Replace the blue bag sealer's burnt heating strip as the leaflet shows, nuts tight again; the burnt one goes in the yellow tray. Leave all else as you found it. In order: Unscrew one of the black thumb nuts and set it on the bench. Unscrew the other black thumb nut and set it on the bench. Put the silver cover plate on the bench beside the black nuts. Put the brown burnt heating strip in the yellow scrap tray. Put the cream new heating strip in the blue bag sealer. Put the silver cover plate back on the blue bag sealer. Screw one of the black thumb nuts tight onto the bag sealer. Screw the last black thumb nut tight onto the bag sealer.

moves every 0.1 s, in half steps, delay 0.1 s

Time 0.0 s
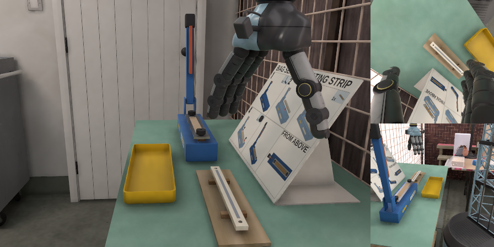C515 R530529374500600500429500570152t500408676i530590678m500590678r470590678e489351365

hold
R497500507500506500500t500503500i500497500m500497500r500497500
R494502518500514500500t500507500i500493500m500493500r500493500
R490508541500532500500t500510500i500490500m500490500r500490500
R483512564501550502500t500510499i500490499m500490499r500490499
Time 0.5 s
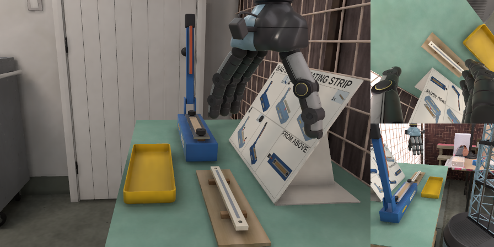C515 R529529376500600500434500575149t500413677i530585679m500585679r470585679e489351366

R478514582501564502500t500509499i500490499m500490499r500490499
R476516590501570502500t500508500i500490500m500490500r500490500
R476518595502572499500t500507500i500489500m500489500r500489500
R476518595502574499500t500507500i500489500m500489500r500489500
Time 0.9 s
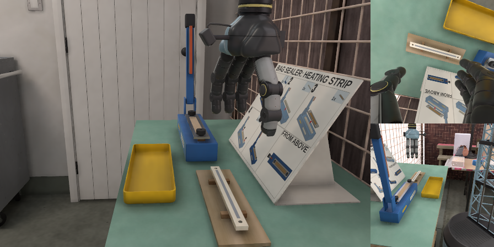C515 R525532393500600502476498597125t500423676i530572678m500572678r470572678e490352382

R473518594503574501500t500507500i500488500m500488500r500488500
R473516594503572501500t500507499i500489500m500489500r500489500
R475516593502572499500t500508499i500489500m500489500r500489500
R475516593502574499500t500509500i500489500m500489500r500489500
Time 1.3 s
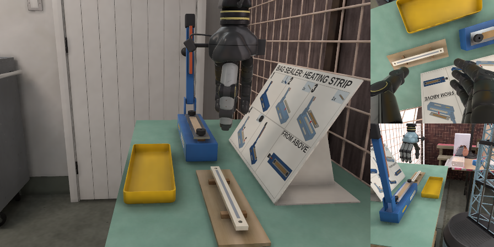C515 R519536413501600503529497596103t500431676i530558678m500558678r470558678e489354401

R473518594502574499500t500510500i500488500m500488500r500488500
R475518593502572499500t500510500i500488500m500488500r500488500
R474518596502572499500t500511500i500488500m500488500r500488500
R474516596502574496500t500510500i500488500m500488500r500488500e455520606
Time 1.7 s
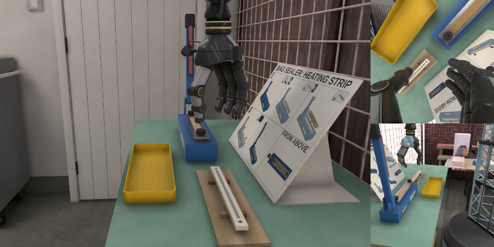C515 R514540432503600503575496566079t500441676i530544678m500544678r470544678e485358422

R476516590501570497500t500510500i500488500m500488500r500488500e447520608
R479514584501564497500t500511500i500495500m500495500r500495500e443522601
R482512570501552497500t500512500i500495500m500495500r500495500e447520585
R487508548501536497500t500512500i500496500m500496500r500496500e458516561
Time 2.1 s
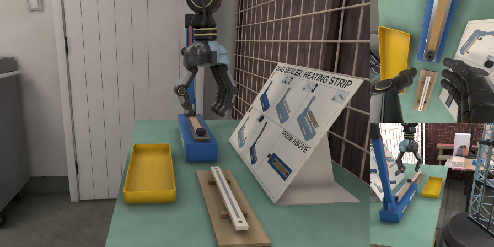C515 R509543452506600501598494518055t500455676i530533678m500533678r470533678e471363448

R492504526502520499500t500512500
R496502509500508500500t500503500i500498500m500498500r500498500
R500500500500502500500t500513496i500492498m500492498r500492498
Rt500502500i500499500m500499500r500499500
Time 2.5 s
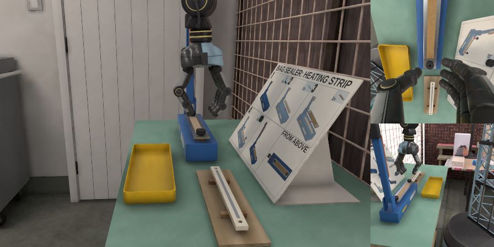C515 R508544456506600500599494509043t500463676i530530678m500530678r470530678e468364453

hold
Rt500509499i500497500m500497500r500497500
Rt500501501i500502501m500502501r500502501
hold
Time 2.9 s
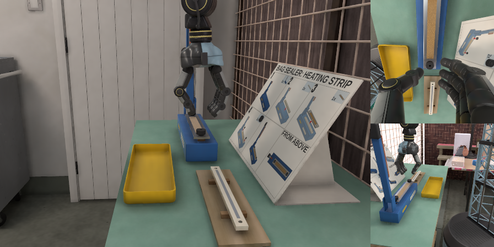C515 R508544456506600500599494509033t500470675i530526678m500526678r470526678e468364453

Rt500497501
Ri500502500m500502500r500502500
hold
hold
R500506500500514500500
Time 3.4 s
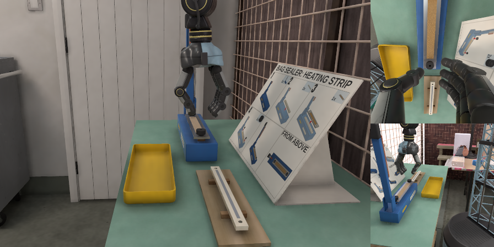C515 R508544456506600500599494509037t500468676i530529678m500529678r470529678e468364452

R499512498500532500500
R498524497500556500500
R496530498500576500500
R497534495500586500500
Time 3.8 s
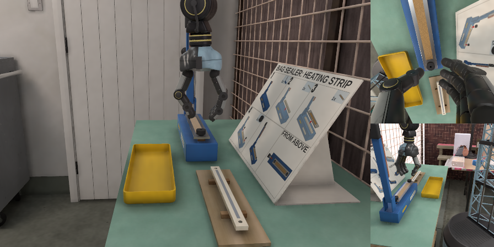C515 R508548455506600499598494480038t500468676i530529678m500529678r470529678e467367456

R495536496500586500500t500502500i500498500m500498500r500498500e469550559
R498536497500580500500t500503499e469552557
R500532500500572500500t500510498i500495499m500495499r500495499
R501526502499556498500t500501500i500499500m500499500r500499500
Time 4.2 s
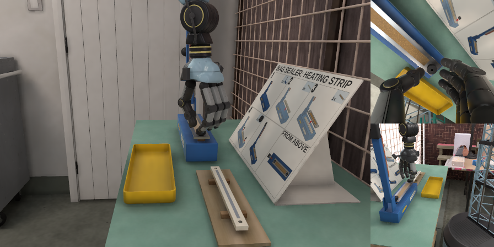C515 R507555454504600496569494428034t500470676i530528678m500528678r470528678e461378468

R500520500499540498500
R502510499500520500500t500497501
R500504500500506500500
Rt500498501
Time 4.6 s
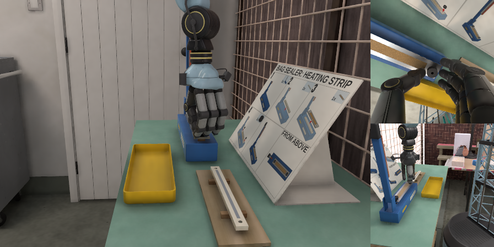C515 R507558454502600495548494413031t500472675i530527678m500527678r470527678e458384473

hold
R500502500t500500501i500498500m500498500r500498500
R500500500500500500500t500504501i500495500m500495500r500495500
R500496500500502500500
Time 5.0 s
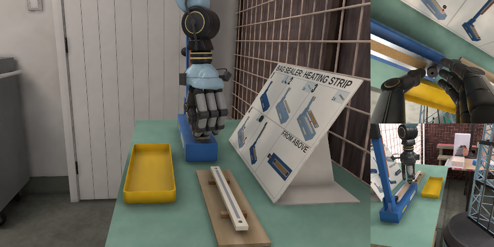C515 R507558454503600495548494413030t500472676i530526678m500526678r470526678e458384473

R500496500499504498500t500505500i500495500m500495500r500495500
Rt500506498i500497499m500497499r500497499
R500498500500494500500t500518493i500492497m500491497r500492497
R500500500500480500500t500526487i500488495m500485494r500488495
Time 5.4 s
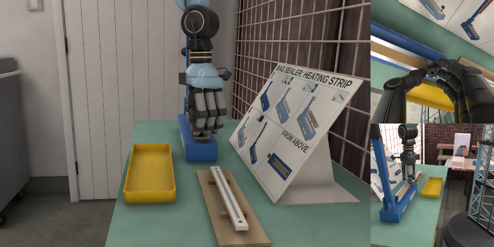C515 R507557454503600495547494412024t500476676i530521678m500523678r470521678e457384474

R499498498500454500500t500522490i500491497m500486495r500491497
R500498496500432500500t500519492i500494499m500484495r500494499e539476460
R503498493500420500500t500515495i500499501r500499501
R503498493500416500500t500513496i500501501m500484495r500501501
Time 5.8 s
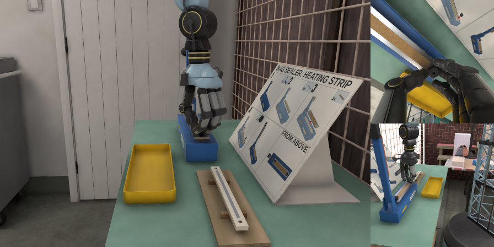C515 R506558455505600496575494434021t500480674i530511674m500525678r470511674e462381469

R503498493500414500500t500510497i500503501m500487497r500503501
R503498493500408500500t500508497i500504501m500490497r500504501
R504498495500410500500t500504499i500503501m500493499r500503501
R504500495500440500500t500502499i500499500m500498499r500499500
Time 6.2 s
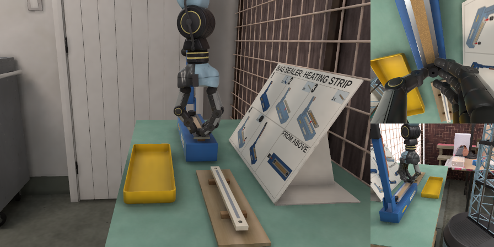C515 R506557454506600500600494500022t500479675i530514676m500524679r470514676e477375452

R503500498501474502500t500501500m500501500
R503500498501496502500t500501499
Rt500500499i500500499m500501500r500500499
R511500498499502503500i500501500m500501500r500501500
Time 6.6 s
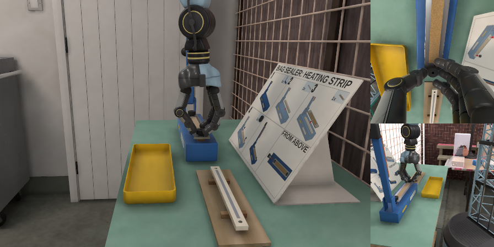C515 R507557454506600501599494510025t500477676i530512675m500526679r470512675e479375449

R516500499499502506500t500498500i500504500m500504500r500504500
R520500502500502507500t500494500i500512502m500507500r500512502
R520502502500500507500t500490499i500516502m500509499r500516502
Rt500491499i500515502r500515502
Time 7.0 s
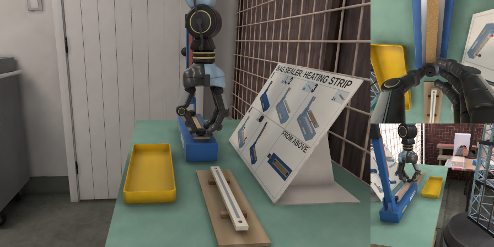C515 R509557454501600500600499509041t500467676i530522676m500532679r470522676e476377454

R508502502t500494499i500510501m500503499r500510501
Rm500499500r500506501
Ri500503501
Rm500498500
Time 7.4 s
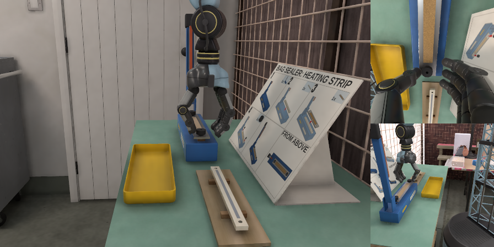C515 R510558454500600500600500509049t500461675i530531677m500534678r470531678e476378454

Rt500501500
R502500496t500503501
R510500482
R520500471t500504501e516500483
R531498474e511504491
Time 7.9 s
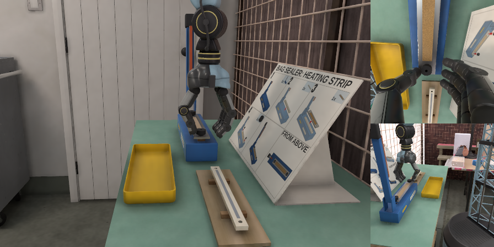C515 R512558451500600500600500509049t500461676i530532678m500533678r470532678e478378452

R538498486t500506499e506510499
R543498504
R539500521t500508499
R526500538t500508499
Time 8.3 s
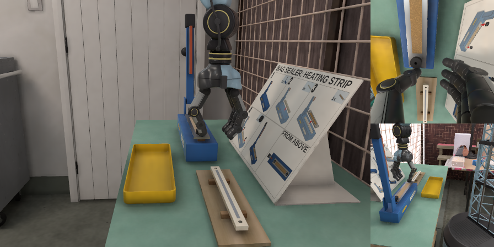C515 R519557450500600500600500510047t500462676i530532678m500533678r470532678e478379452

R508500547
R491500546t500502499
R477500535t500499500
R466500521t500497500
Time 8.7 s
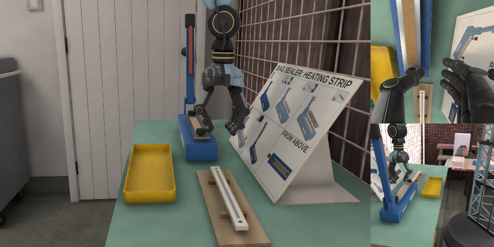C515 R519557459500600500600500509038t500471675i530532678m500533678r470532678e473382460

R460500508t500495501
R457502491t500492502
R462502472t500489502
R475504456t500487503
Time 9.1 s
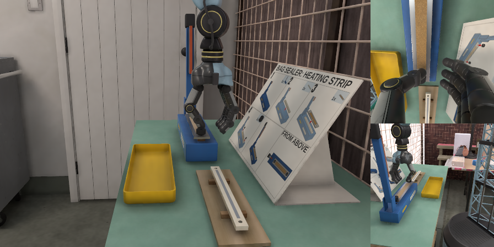C515 R512557460500600500600500509038t500472674i530532678m500533678r470532678e472378458

R495504447t500487503
R516504453
R528502466
R534500483t500501500
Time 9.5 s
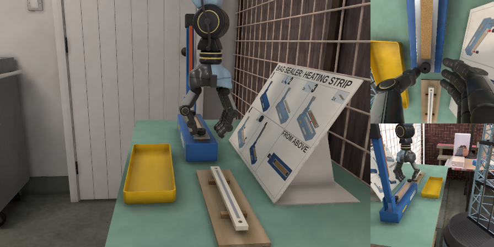C515 R513557451500600500600500509051t500459677i530532678m500533678r470532678e477377453

R538498497t500503499
R537498515t500505499
R531500530t500507499e481518533
R517500546t500509499
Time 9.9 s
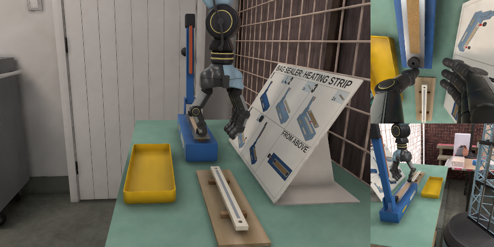C515 R520557450500600500599500510052t500458677i530532678m500533678r470532678e479379452

R496500554t500507499
R476500548
R465500531
R460500511t500496501
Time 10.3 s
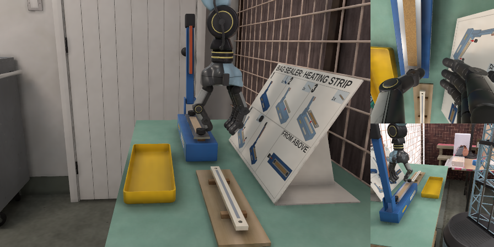C515 R519557460500600500600500510038t500471675i530532678m500533678r470532678e472381460

R457502496t500494501
R459502479t500491502
R467502462t500488502
R485504448t500487503
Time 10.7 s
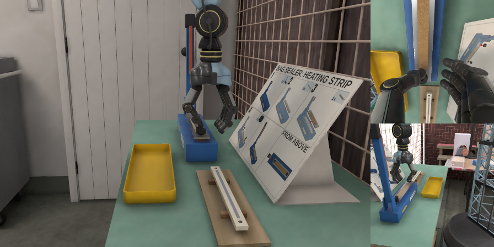C515 R512557460500600501600500509038t500471674i530532678m500533678r470532678e472379459

R509506445t500491502
R525502461
R533500477
R536498494t500502500
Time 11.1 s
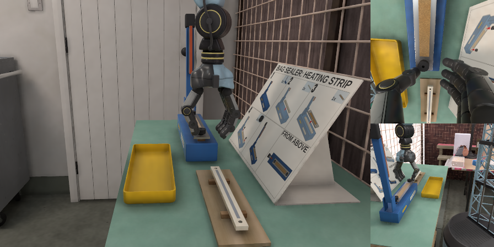C515 R515557450500600500600500509052t500458677i530532678m500533678r470532678e479378451

R539500509t500504499
R533500527t500507499
R521498541t500509499
R501500551t500507499
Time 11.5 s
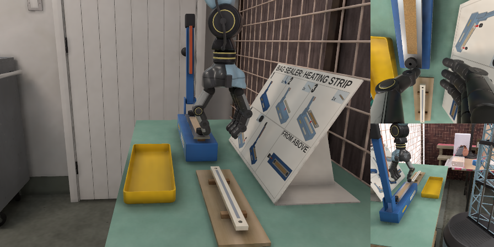C515 R521557451500600500599500510048t500461676i530532678m500533678r470532678e478380453

R482500551t500503500e468508539
R468500536
R460502520t500497501
R456502501t500494501
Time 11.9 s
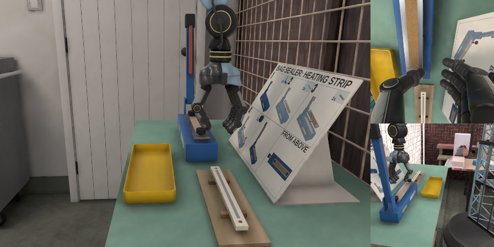C515 R518557460500600500600500510038t500471675i530532678m500533678r470532678e472381460

R457502484t500492501
R465502465t500489502
R476502454t500488502
R491502463t500492501
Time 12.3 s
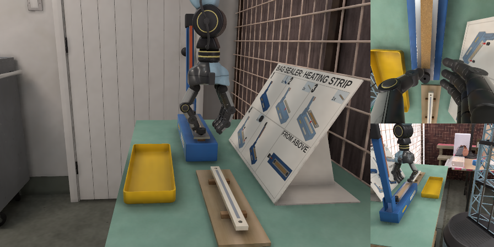C515 R510557456500600500600500509047t500463676i530532678m500533678r470532678e474377456

R499502484
Rt500499500
R498500501t500503500
Rt500505500
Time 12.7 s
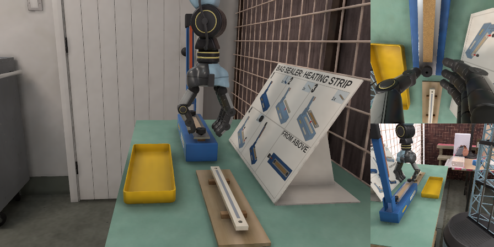C515 R510557454500600500600500509049t500460676i530532678m500533678r470532678e475377454

hold
R501500497t500504500
R509500485t500504499
R518500472t500504499
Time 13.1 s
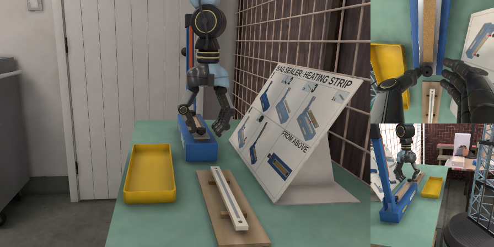C515 R510557454500600500600500509047t500463676i530532678m500533678r470532678e475377454

R530498472t500505499
R538498486t500506499
R542498503t500507499
R539500518
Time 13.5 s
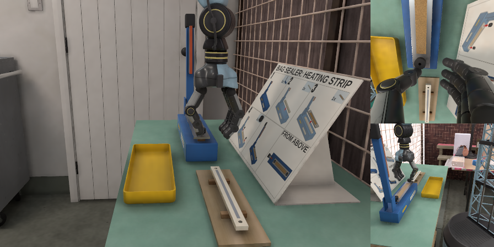C515 R517557449500600500600500510047t500463676i530532678m500533678r470532678e478378452

R528500534t500507499
R514500541t500505499
R497500542
R483500537t500499500e472506531
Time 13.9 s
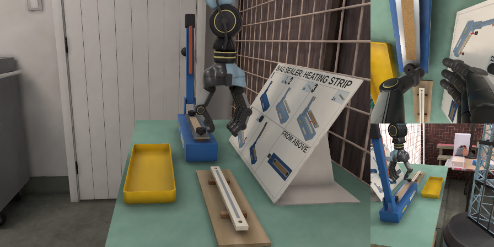C515 R521557455500600500600500510039t500470675i530532678m500533678r470532678e476381456

R470500528t500497500
R463500516t500496501
R461500498t500493501
R462502481t500491502
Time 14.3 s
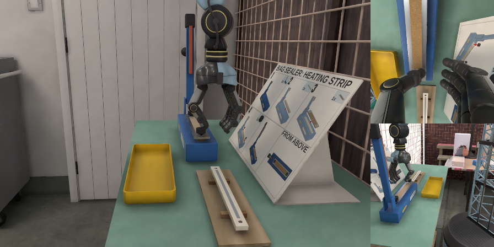C515 R516557461501600500600499509037t500473674i530532678m500533678r470532678e471380460

R471502464t500490502
R476502454t500491503i500498500m500498500r500498500
R480502463500500493500
R476502484502500487500t500499500i500498500
